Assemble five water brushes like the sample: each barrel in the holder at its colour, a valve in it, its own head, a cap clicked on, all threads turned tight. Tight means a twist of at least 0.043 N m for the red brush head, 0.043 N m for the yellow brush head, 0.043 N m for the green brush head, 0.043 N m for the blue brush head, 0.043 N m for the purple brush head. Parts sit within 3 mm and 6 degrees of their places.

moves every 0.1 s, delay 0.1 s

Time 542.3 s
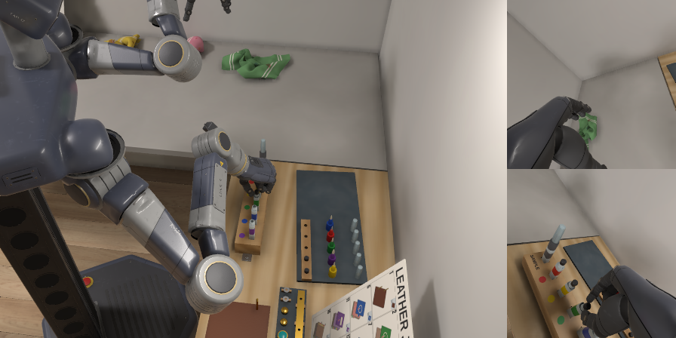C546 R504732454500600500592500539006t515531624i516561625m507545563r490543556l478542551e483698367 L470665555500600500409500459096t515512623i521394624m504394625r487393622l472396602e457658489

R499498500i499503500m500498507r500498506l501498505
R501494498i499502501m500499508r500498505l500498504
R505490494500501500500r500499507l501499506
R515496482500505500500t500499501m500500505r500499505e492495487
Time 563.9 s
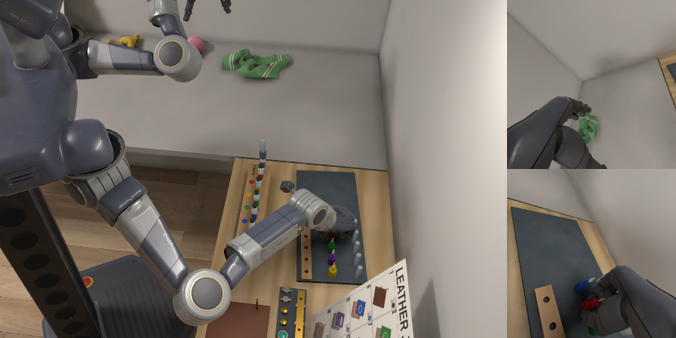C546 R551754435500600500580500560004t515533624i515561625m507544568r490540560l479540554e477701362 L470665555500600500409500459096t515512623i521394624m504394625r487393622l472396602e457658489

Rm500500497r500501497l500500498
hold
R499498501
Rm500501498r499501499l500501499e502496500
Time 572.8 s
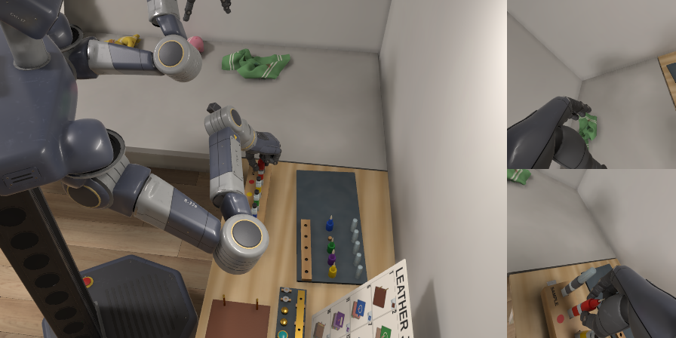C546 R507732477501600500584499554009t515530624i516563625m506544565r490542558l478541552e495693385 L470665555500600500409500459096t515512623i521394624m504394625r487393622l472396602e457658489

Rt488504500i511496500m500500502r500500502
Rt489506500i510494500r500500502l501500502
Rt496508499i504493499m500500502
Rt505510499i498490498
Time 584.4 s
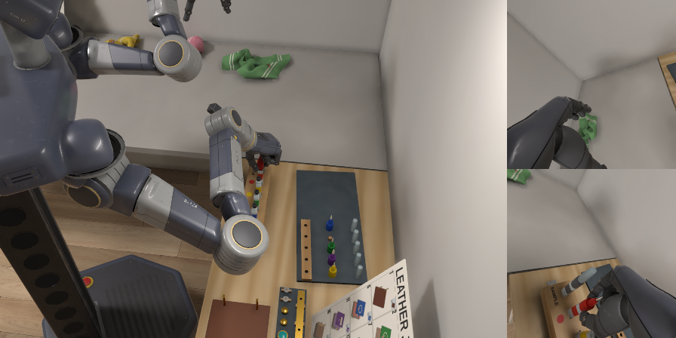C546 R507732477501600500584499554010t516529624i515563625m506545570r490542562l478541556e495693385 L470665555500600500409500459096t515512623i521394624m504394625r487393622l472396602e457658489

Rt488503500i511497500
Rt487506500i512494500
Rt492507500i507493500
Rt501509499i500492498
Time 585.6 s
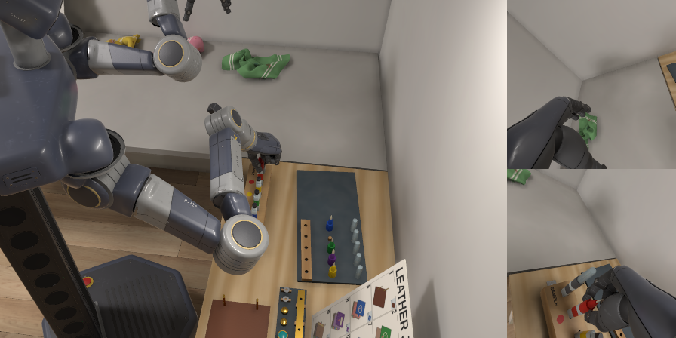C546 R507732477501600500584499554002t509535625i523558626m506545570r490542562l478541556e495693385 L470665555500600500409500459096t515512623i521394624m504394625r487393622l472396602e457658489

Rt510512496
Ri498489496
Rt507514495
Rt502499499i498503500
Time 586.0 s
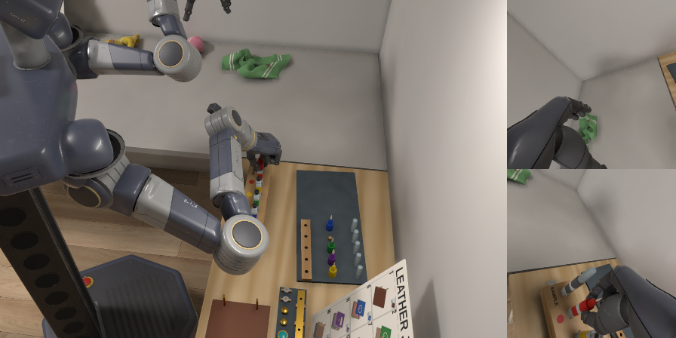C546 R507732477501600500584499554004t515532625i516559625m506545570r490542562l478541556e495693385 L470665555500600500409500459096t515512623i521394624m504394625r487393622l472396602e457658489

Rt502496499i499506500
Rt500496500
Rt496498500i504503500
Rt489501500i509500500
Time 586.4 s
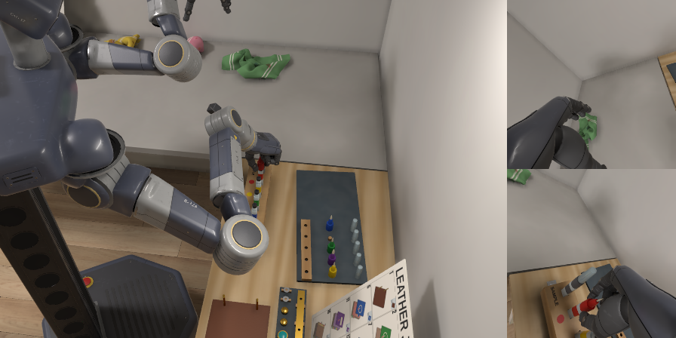C546 R507732477501600500584499554010t516529624i515564625m506545570r490542562l478541556e495693385 L470665555500600500409500459096t515512623i521394624m504394625r487393622l472396602e457658489

Rt486505500i512496500
Rt489507500i509494500
Rt497508499i503492499
Rt506511499i497489498
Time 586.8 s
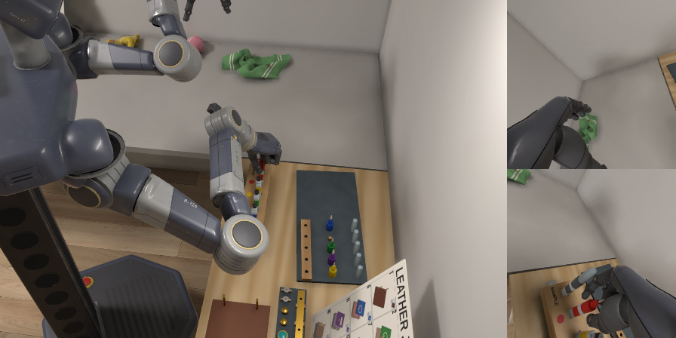C546 R507732477501600500584499554004t502533625i528560626m506545570r490542562l478541556e495693385 L470665555500600500409500459096t515512623i521394624m504394625r487393622l472396602e457658489

Rt510512498i494488496
Rt511508499i495491497
Ri496492497
Rt510507499i496492497
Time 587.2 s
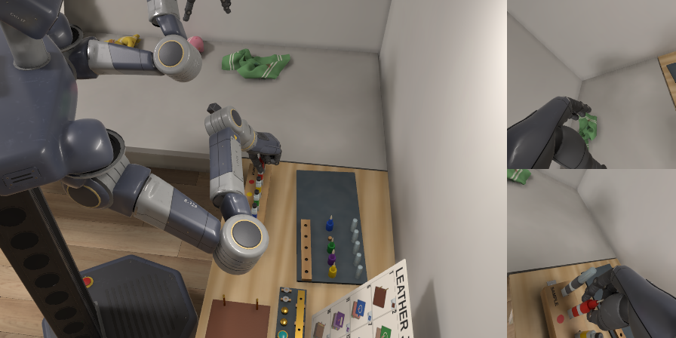C546 R507732477501600500584499554000t505537624i525556625m506545570r490542562l478541556e495693385 L470665555500600500409500459096t515512623i521394624m504394625r487393622l472396602e457658489

Rt510508497
Rt510509497i495491496
Rt511511496
Ri496490496
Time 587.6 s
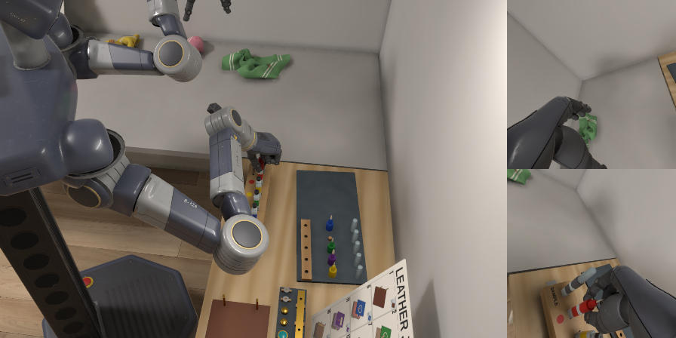C546 R507732477501600500584499554002t509534625i521558626m506545570r490542562l478541556e495693385 L470665555500600500409500459096t515512623i521394624m504394625r487393622l472396602e457658489

Rt509513496i497489496
hold
Rt503500499i498502500
Rt502497499i499505500
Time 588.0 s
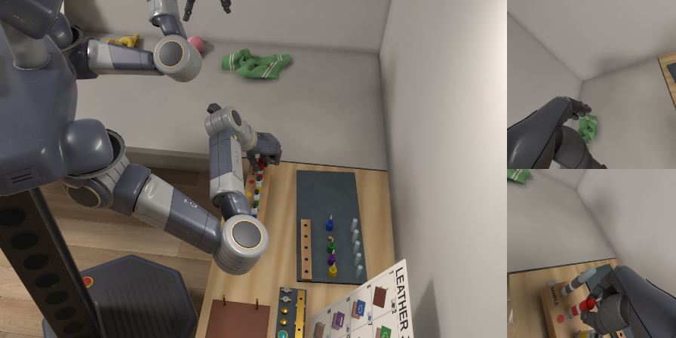C546 R507732477501600500584499554005t515532625i516559626m506545570r490542562l478541556e495693385 L470665555500600500409500459096t515512623i521394624m504394625r487393622l472396602e457658489

Rt501496499i499506500
Rt498497500i502504500
R499500500t492499500i507501500
Rt487503500i511497500
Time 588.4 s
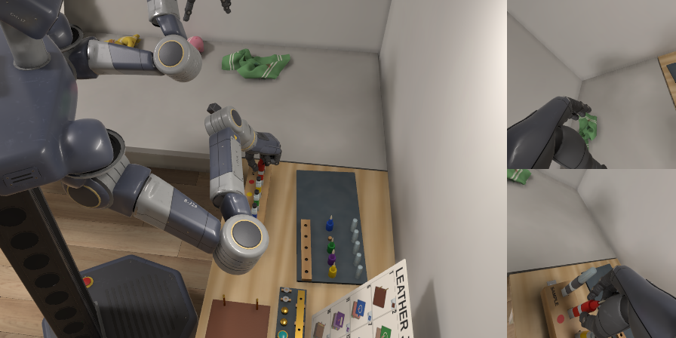C546 R507732477501600500584499554011t515529624i516565626m506545570r490542562l478541556e495693385 L470665555500600500409500459096t515512623i521394624m504394625r487393622l472396602e457658489

Rt487506500i511494500
Rt494508500i506493499
Rt502510499i499490498
Rt509512499i495488497
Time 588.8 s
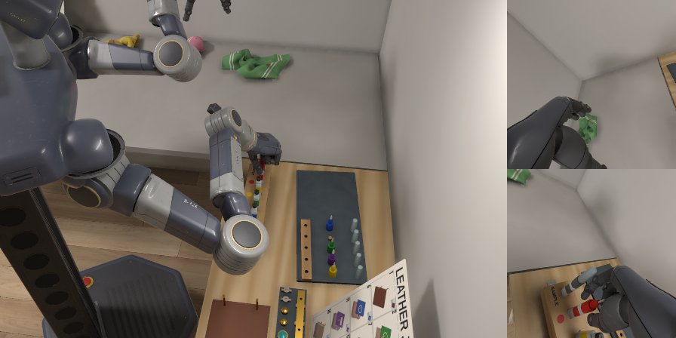C546 R507732477501600500584499554002t502535624i528558625m506545570r490542562l478541556e495693385 L470665555500600500409500459096t515512623i521394624m504394625r487393622l472396602e457658489

Rt510512498i495488497
Rt511507499i496492497
Ri495492497
Rt510507498i495492496
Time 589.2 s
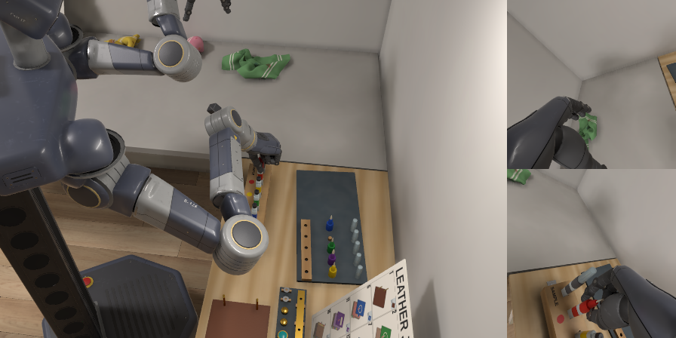C546 R507732477501600500584499554000t506537625i526556626m506545570r490542562l478541556e495693385 L470665555500600500409500459096t515512623i521394624m504394625r487393622l472396602e457658489

Rt510508497i495491496
Rt510510496i496491495
Rt510511496i496490496
Rt509512496i497489496
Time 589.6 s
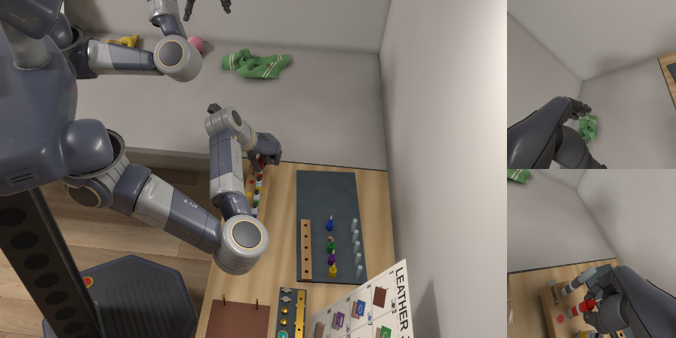C546 R507732477501600500584499554003t511534625i520558625m506545570r490542562l478541556e495693385 L470665555500600500409500459096t515512623i521394624m504394625r487393622l472396602e457658489

hold
hold
Rt502498499i499503500
Rt502495499i499506500
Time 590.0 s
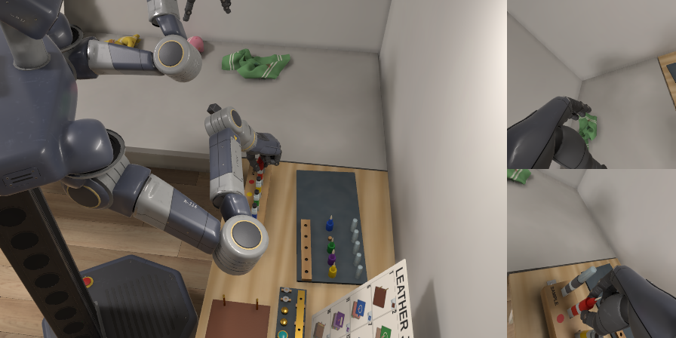C546 R507732477501600500584499554004t515533625i516559625m506545570r490542562l478541556e495693385 L470665555500600500409500459096t515512623i521394624m504394625r487393622l472396602e457658489

Rt500496500
Rt494498500i504503500
Rt489502500i510499500
Rt486506500i512495500
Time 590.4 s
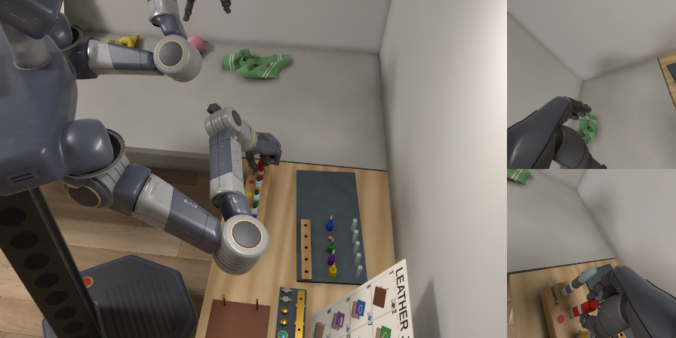C546 R507732477501600500584499554011t513528624i518564625m506545570r490542562l478541556e495693385 L470665555500600500409500459096t515512623i521394624m504394625r487393622l472396602e457658489

Rt491507500i509494500
Rt499509500i502492499
Rt507511499i496489498
Rt510512498i494487496
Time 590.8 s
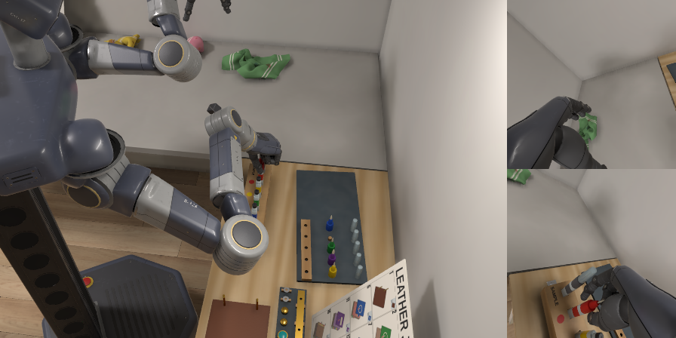C546 R507732477501600500584499554000t503536624i528557625m506545570r490542562l478541556e495693385 L470665555500600500409500459096t515512623i521394624m504394625r487393622l472396602e457658489

Rt511507499i495491497
Ri495492497
Rt510507498i495492496
Rt510509497i495491496
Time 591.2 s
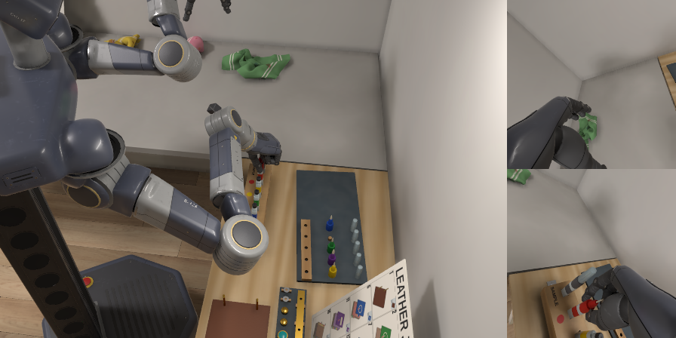C546 R507732477501600500584499554000t507536625i524557626m506545570r490542562l478541556e495693385 L470665555500600500409500459096t515512623i521394624m504394625r487393622l472396602e457658489

Ri496491496
Rt510511496i496490496
Ri496490496
Rt509513496
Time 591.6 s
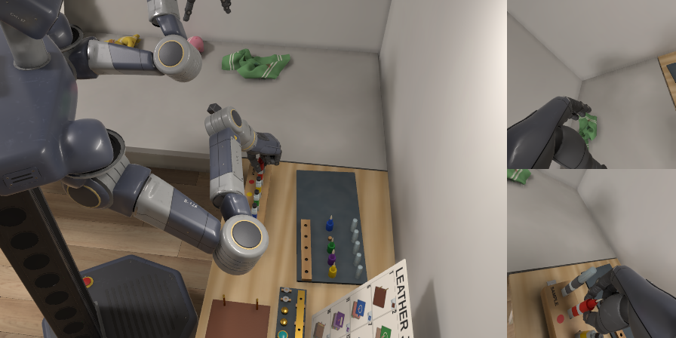C546 R507732477501600500584499554003t512533625i519559626m506545570r490542562l478541556e495693385 L470665555500600500409500459096t515512623i521394624m504394625r487393622l472396602e457658489

hold
Rt502500499i499502500
Rt501497499i499505500
Rt501496499i499505500
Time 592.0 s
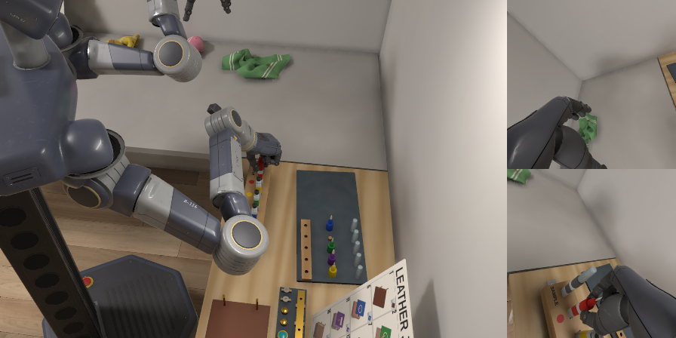C546 R507732477501600500584499554006t516532625i515561625m506545570r490542562l478541556e495693385 L470665555500600500409500459096t515512623i521394624m504394625r487393622l472396602e457658489

Rt497497500i503504500
Rt491500500i508501500
Rt487504500i512496500
Rt488506500i511494500
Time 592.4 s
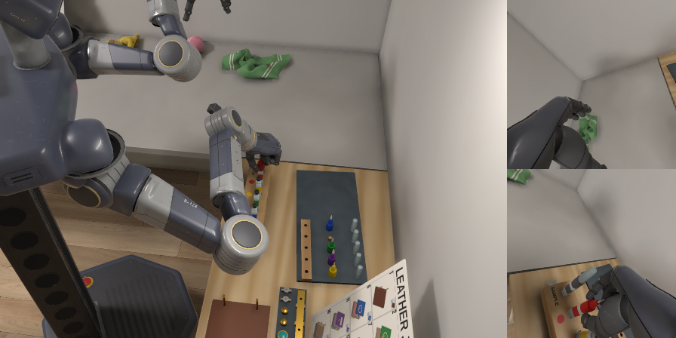C546 R507732477501600500584499554011t510529624i521564625m506545570r490542562l478541556e495693385 L470665555500600500409500459096t515512623i521394624m504394625r487393622l472396602e457658489

R499500500t496508500i505493499
Rt504510499i498490498
Rt510513498i494487496
Rt511508499i494491497
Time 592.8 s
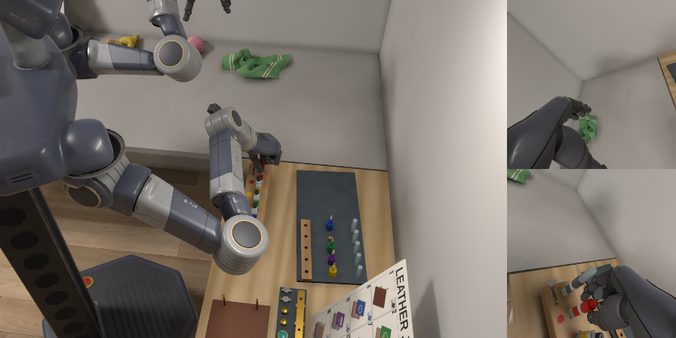C546 R507732477501600500584499554000t504538624i527556625m506545570r490542562l478541556e495693385 L470665555500600500409500459096t515512623i521394624m504394625r487393622l472396602e457658489

hold
hold
Rt510509498i496491497
Rt510509497i495491496
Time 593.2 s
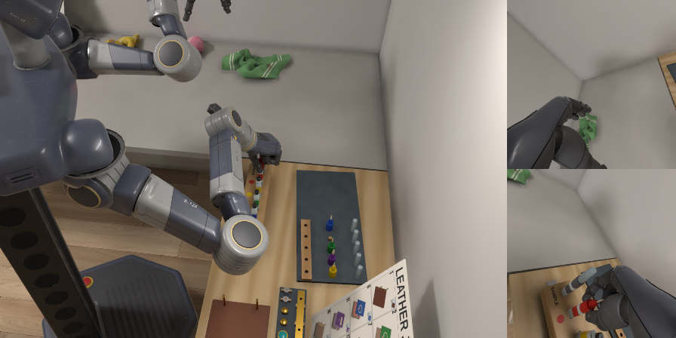C546 R507732477501600500584499554000t507536625i524557625m506545570r490542562l478541556e495693385 L470665555500600500409500459096t515512623i521394624m504394625r487393622l472396602e457658489

Rt510510496
Rt510511496i496489496
hold
Rt508513495
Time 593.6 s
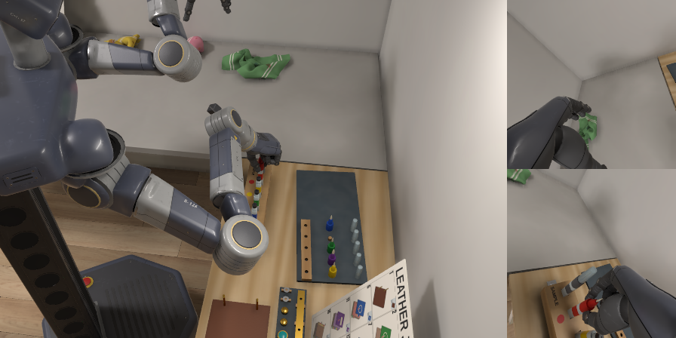C546 R507732477501600500584499554004t513533625i518559626m506545570r490542562l478541556e495693385 L470665555500600500409500459096t515512623i521394624m504394625r487393622l472396602e457658489

Rt503500499i498501500
Rt502498500i498504500
Rt502496500i499506500
Rt499497500
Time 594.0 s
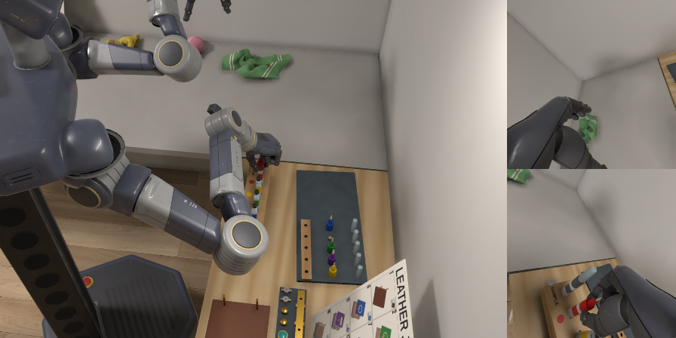C546 R507732477501600500584499554008t516531625i515561626m506545570r490542562l478541556e495693385 L470665555500600500409500459096t515512623i521394624m504394625r487393622l472396602e457658489

Rt493499500i506502500
Rt488503500i511497500
Rt487506500i512494500
Rt492507499i507493499
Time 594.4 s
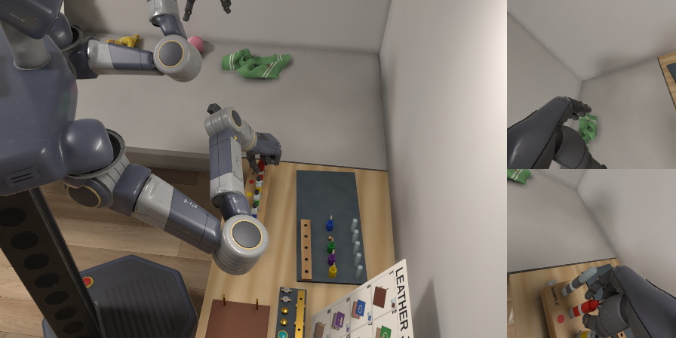C546 R507732477501600500584499554009t507530625i524563626m506545570r490542562l478541556e495693385 L470665555500600500409500459096t515512623i521394624m504394625r487393622l472396602e457658489

Rt500509499i500492498
Rt508512499i495489497
Rt510512498i494488496
Rt511507499i496492498
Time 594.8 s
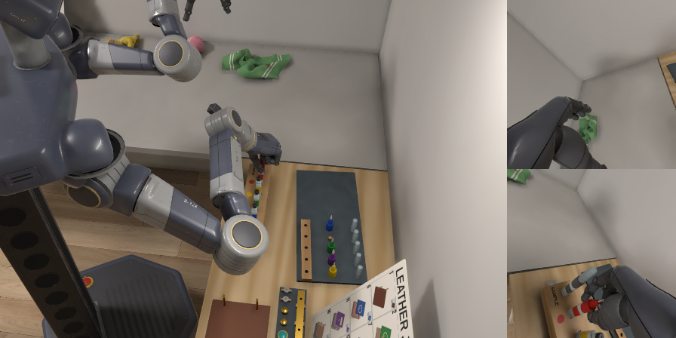C546 R507732477501600500584499554000t504538624i526556625m506545570r490542562l478541556e495693385 L470665555500600500409500459096t515512623i521394624m504394625r487393622l472396602e457658489

Ri496492497
Rt511507498
Rt510509497i495491496
Rt510510497
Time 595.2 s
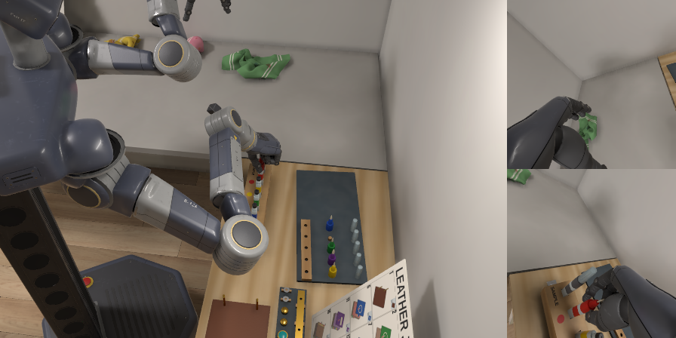C546 R507732477501600500584499554001t507535625i524557626m506545570r490542562l478541556e495693385 L470665555500600500409500459096t515512623i521394624m504394625r487393622l472396602e457658489

Rt510511496i495490496
Rt510512496
hold
hold
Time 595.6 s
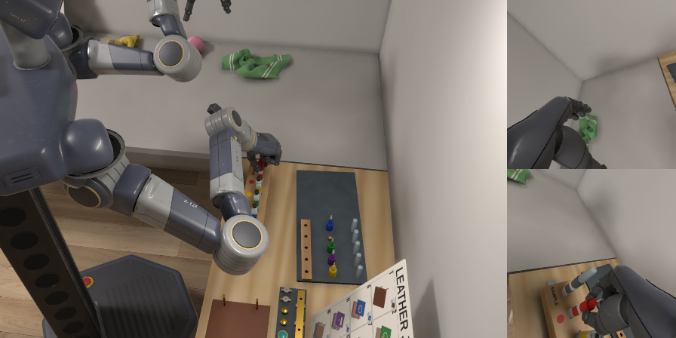C546 R507732477501600500584499554004t514532625i517559626m506545570r490542562l478541556e495693385 L470665555500600500409500459096t515512623i521394624m504394625r487393622l472396602e457658489

Rt502499499i498503500
Rt502496499i498506500
Rt501496500
Rt496498500i504503500
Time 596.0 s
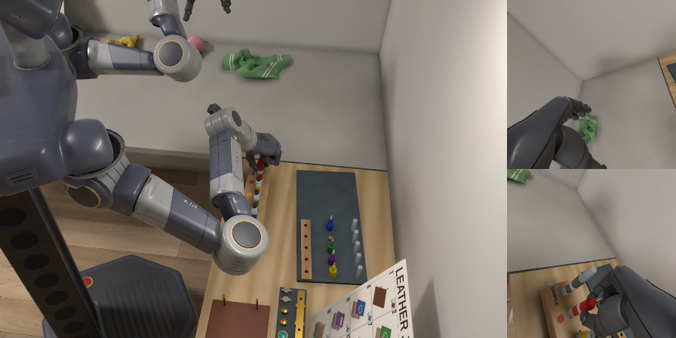C546 R507732477501600500584499554009t516530624i515563625m506545570r490542562l478541556e495693385 L470665555500600500409500459096t515512623i521394624m504394625r487393622l472396602e457658489

Rt489501500i509499500
Rt486505500i512495500
Rt490507500i510494500
Rt497508500i503493499
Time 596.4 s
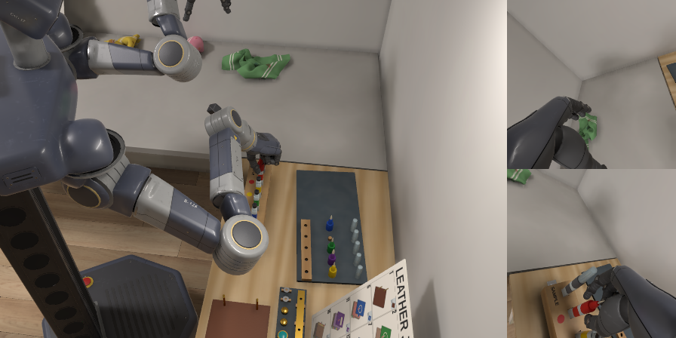C546 R507732477501600500584499554007t504531625i526562626m506545570r490542562l478541556e495693385 L470665555500600500409500459096t515512623i521394624m504394625r487393622l472396602e457658489

Rt506511499i497490498
Rt510512498i494487496
Rt511507499i495491497
hold
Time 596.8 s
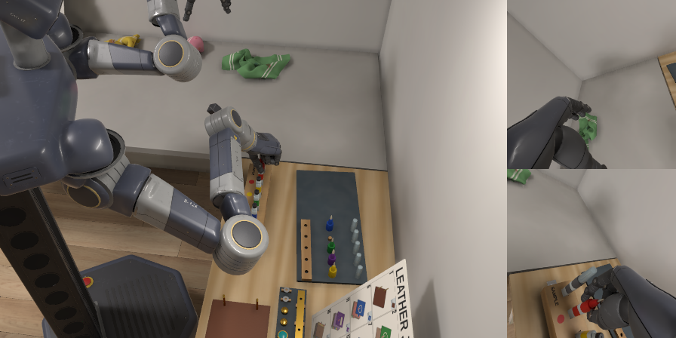C546 R507732477501600500584499554000t505538624i526556625m506545570r490542562l478541556e495693385 L470665555500600500409500459096t515512623i521394624m504394625r487393622l472396602e457658489

Rt510507498i495492496
Rt510509497
Rt510510497i495491496
Rt510511496
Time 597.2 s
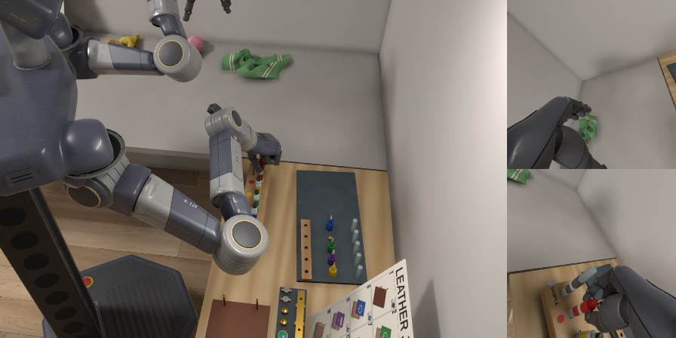C546 R507732477501600500584499554002t508534625i523558625m506545570r490542562l478541556e495693385 L470665555500600500409500459096t515512623i521394624m504394625r487393622l472396602e457658489

Rt510512496i496489496
Ri497489496
Rt507514495
Rt502500499i498502500
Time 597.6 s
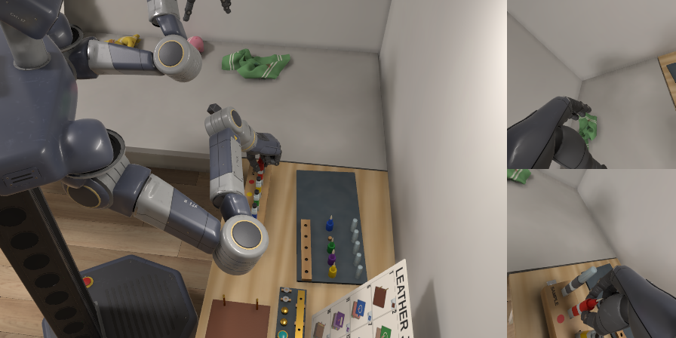C546 R507732477501600500584499554005t515532625i516559625m506545570r490542562l478541556e495693385 L470665555500600500409500459096t515512623i521394624m504394625r487393622l472396602e457658489

Rt501497499i499505500
Rt501496500i500505500
Rt498497500i502504500
R499500500t492500500i507501500
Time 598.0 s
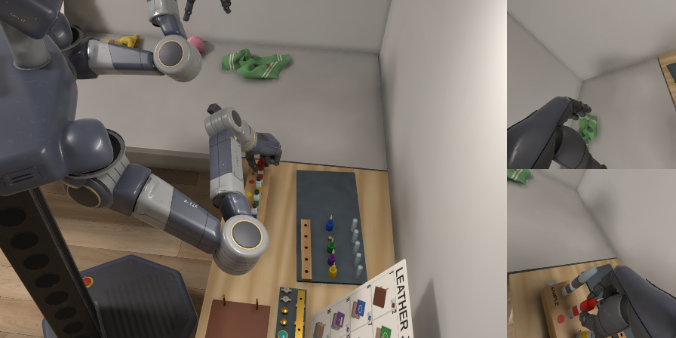C546 R507732477501600500584499554010t516529624i516564625m506545570r490542562l478541556e495693385 L470665555500600500409500459096t515512623i521394624m504394625r487393622l472396602e457658489

Rt487504500i511497500
Rt487506500i511494500
Rt494507500i506493500
Rt502510499i499491498
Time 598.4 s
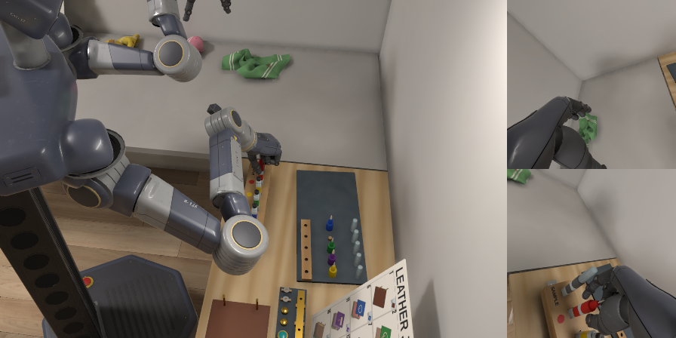C546 R507733477501600500584499554005t503532625i528561626m506545570r490542562l478541556e495693385 L470665555500600500409500459096t515512623i521394624m504394625r487393622l472396602e457658489

Rt509512498i495488496
Rt510512498i494488496
Rt510507499i495492497
Rt510506499
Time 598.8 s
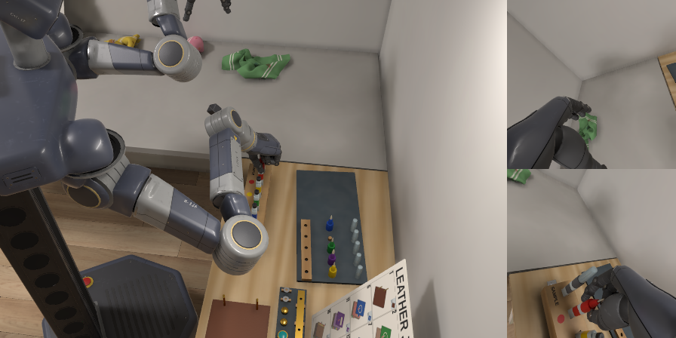C546 R507733477501600500584499554000t505538624i526556625m506545570r490542562l478541556e495693385 L470665555500600500409500459096t515512623i521394624m504394625r487393622l472396602e457658489

Rt511507498i496492497
Rt511509497i496491496
Ri495490496
Rt510511496i495490496
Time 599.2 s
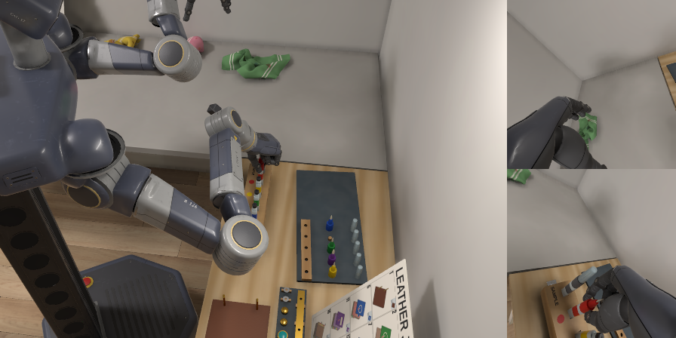C546 R507733477501600500584499554002t510534625i522558626m506545570r490542562l478541556e495693385 L470665555500600500409500459096t515512623i521394624m504394625r487393622l472396602e457658489

hold
Rt508514495
hold
Rt502498499i499503500
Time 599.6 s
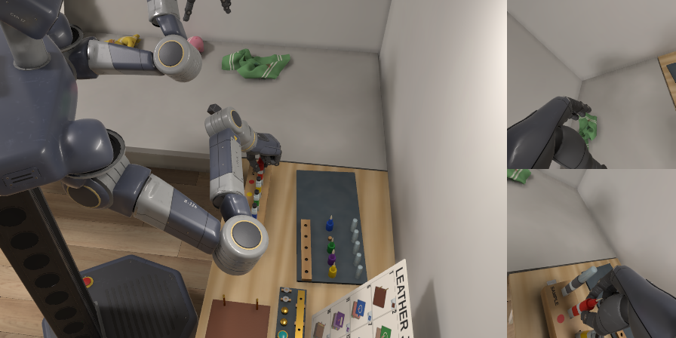C546 R507733477501600500584499554004t515532625i517559625m506545570r490542562l478541556e495693385 L470665555500600500409500459096t515512623i521394624m504394625r487393622l472396602e457658489

Rt501496500i498506500
Rt499496500i499505500
Rt494498500i504503500
Rt489502500i510499500
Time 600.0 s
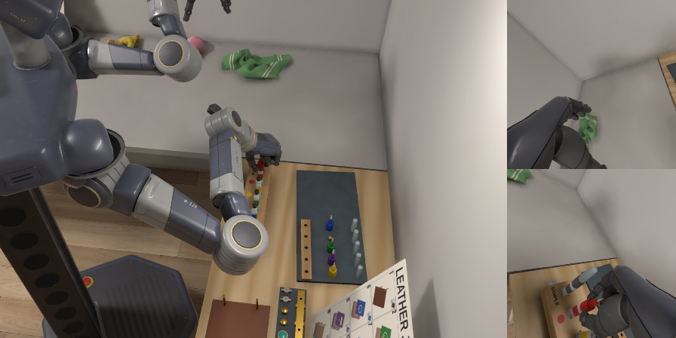C546 R507733477501600500584499554010t516529624i516564625m506545570r490542562l478541556e495693385 L470665555500600500409500459096t515512623i521394624m504394625r487393622l472396602e457658489

Rt487505500i512495500
Rt491507500i509493500
Rt499509500i502492499
Rt507511498i496489497
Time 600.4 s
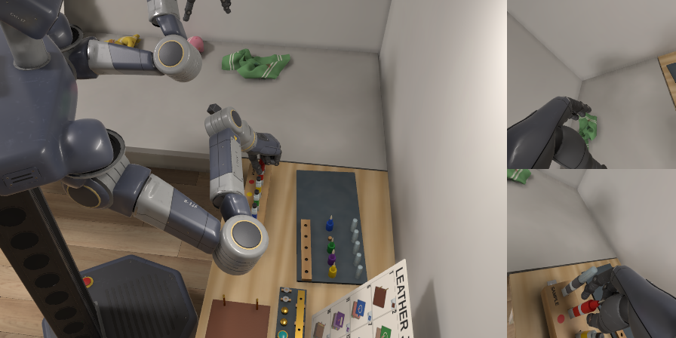C546 R507733477501600500584499554003t502534625i529559626m506545570r490542562l478541556e495693385 L470665555500600500409500459096t515512623i521394624m504394625r487393622l472396602e457658489

Rt510512498i494488496
Rt510507499i495491497
Rt510507499
Rt510508498i495492496
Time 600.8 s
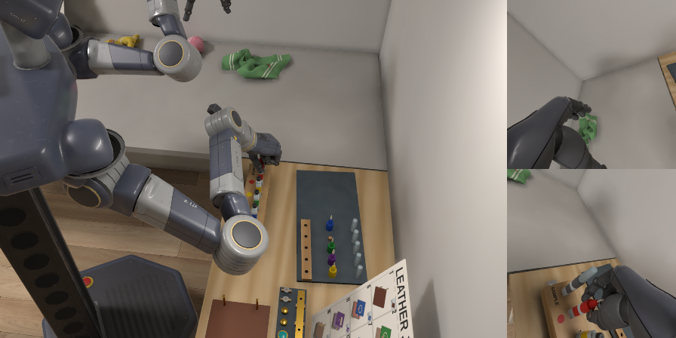C546 R507733477501600500584499554000t506537625i525556625m506545570r490542562l478541556e495693385 L470665555500600500409500459096t515512623i521394624m504394625r487393622l472396602e457658489

Rt510509497i495491496
Rt511509497i495491496
Rt510511496i496490496
Rt510512496i496489496
